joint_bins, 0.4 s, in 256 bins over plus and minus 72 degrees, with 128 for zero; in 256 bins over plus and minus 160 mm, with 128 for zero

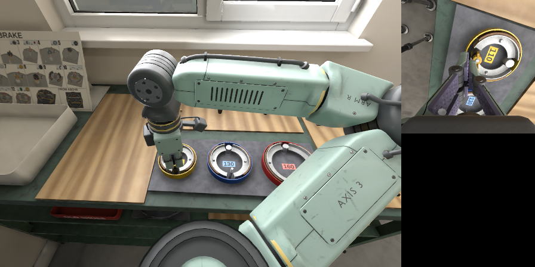R joints 59 110 -63 140 122 -91 -20, 483 84 99, 0 0 -100, 96 27 0, 0. Torso joints 565. Base. Camera 234 3 493, 67 3 -74, 4 -100 0

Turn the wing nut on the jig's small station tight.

124 127 125 130 125 130 133 0 128 128 128 128
